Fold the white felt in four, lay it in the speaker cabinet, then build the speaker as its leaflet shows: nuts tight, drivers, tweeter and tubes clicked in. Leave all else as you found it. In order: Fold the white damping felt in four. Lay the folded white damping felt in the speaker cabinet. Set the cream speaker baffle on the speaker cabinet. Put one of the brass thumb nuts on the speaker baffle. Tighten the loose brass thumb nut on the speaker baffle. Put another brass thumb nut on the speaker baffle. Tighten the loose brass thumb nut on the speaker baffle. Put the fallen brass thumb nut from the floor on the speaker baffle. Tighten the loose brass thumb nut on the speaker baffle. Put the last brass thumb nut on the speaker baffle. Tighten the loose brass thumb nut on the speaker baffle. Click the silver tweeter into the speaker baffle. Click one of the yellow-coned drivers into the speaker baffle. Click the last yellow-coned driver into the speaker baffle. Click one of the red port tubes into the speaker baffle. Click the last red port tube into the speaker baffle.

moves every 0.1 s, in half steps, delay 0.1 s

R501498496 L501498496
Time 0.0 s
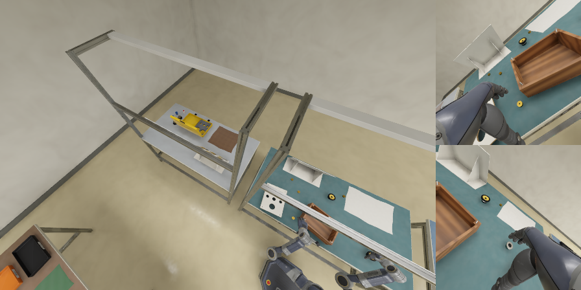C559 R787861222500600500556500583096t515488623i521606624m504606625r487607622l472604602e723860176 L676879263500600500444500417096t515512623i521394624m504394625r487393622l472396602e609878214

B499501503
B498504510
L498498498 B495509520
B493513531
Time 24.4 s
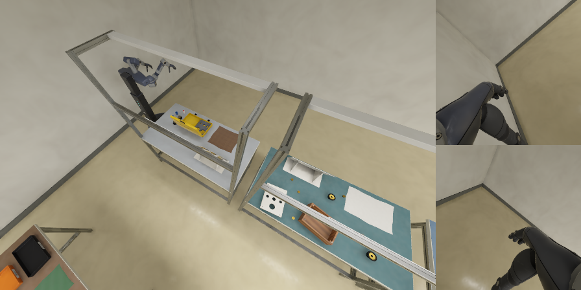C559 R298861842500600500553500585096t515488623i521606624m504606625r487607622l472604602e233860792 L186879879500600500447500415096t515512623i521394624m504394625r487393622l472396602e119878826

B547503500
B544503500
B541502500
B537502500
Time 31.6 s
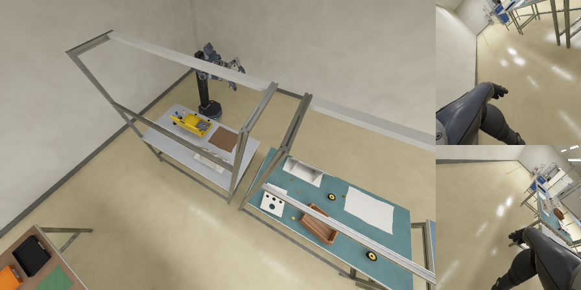C559 R547861716500600500583500444096t515488623i521606624m504606625r487607622l472604602e501860781 L588879827499600500417500556096t515512623i521394624m504394625r487393622l472396602e539878894

hold
hold
hold
hold
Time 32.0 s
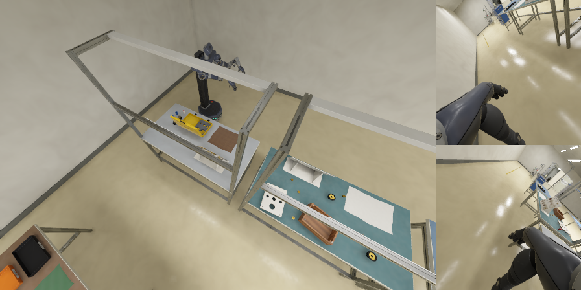C559 R547861716500600500583500444096t515488623i521606624m504606625r487607622l472604602e501860781 L588879827500600500417500556096t515512623i521394624m504394625r487393622l472396602e539878894

R496492499e500492500 L496490499e500492500
R496478501e500480500 L496478501e500480500
R496464501e500466498 L496464501e500466498
R496454499e500456498 L498454500e502456498
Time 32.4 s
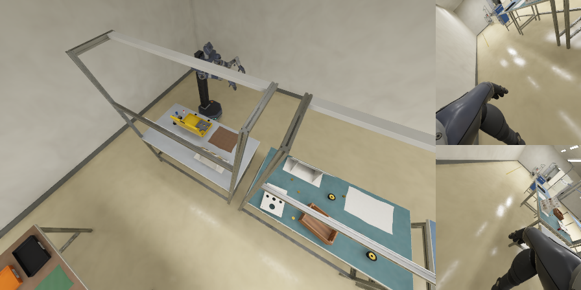C559 R547858716500600500583500444096t515488623i521606624m504606625r487607622l472604602e501858781 L588876827500600500417500556096t515512623i521394624m504394625r487393622l472396602e539876894

R496444499e503448496 L498444498e507448497
R498448500e503450496 L498446500e506450499
R498454500e500456498 L496454499e502456498
R496456499e500458498 L496456499e500458498
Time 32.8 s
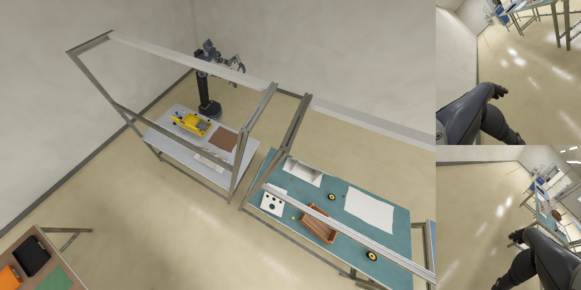C559 R547847716500600500583500444096t515488623i521606624m504606625r487607622l472604602e501848780 L588865827500600500417500556096t515512623i521394624m504394625r487393622l472396602e540866894

R496456499e500458498 L496456499e500458498
R496456499e500458498 L498456500e502458498
R498460500e500460500 L498458500e500460500
R498458500e500458500 L496458499e500458500
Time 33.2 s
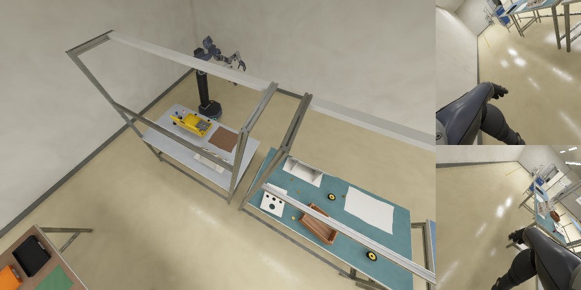C559 R547837716500600500583500444096t515488623i521606624m504606625r487607622l472604602e502838780 L588855827500600500417500556096t515512623i521394624m504394625r487393622l472396602e540856894

R496458499e500458500 L496456499e500458500
R496460499e500460500 L496458499e500460498
R496470499e498466502 L496468499e496466499
R496482499e498480502 L496482499e494480499
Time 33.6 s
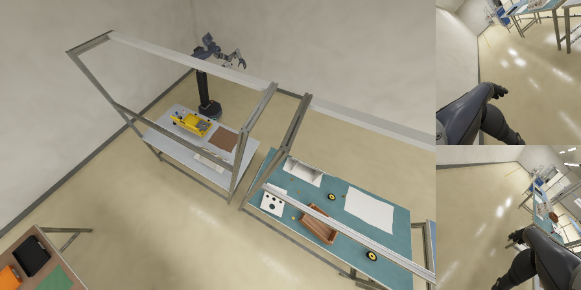C559 R547829716500600500583500444096t515488623i521606624m504606625r487607622l472604602e501829780 L588846827500600500417500556096t515512623i521394624m504394625r487393622l472396602e540847894

hold
L498498500
hold
hold
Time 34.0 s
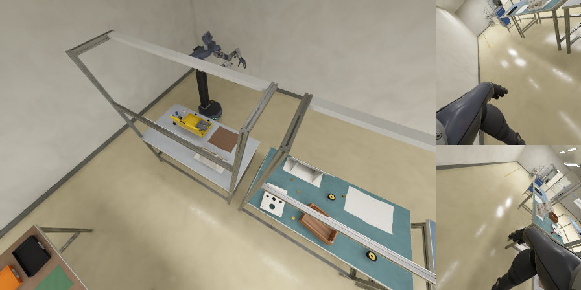C559 R547828716500600500583500444096t515488623i521606624m504606625r487607622l472604602e501827781 L588845827500600500417500556096t515512623i521394624m504394625r487393622l472396602e539845894

R496498499
R496496499
R499492496498500498500
R501480492497502493500e502500488
R506466487496502487500e504500478
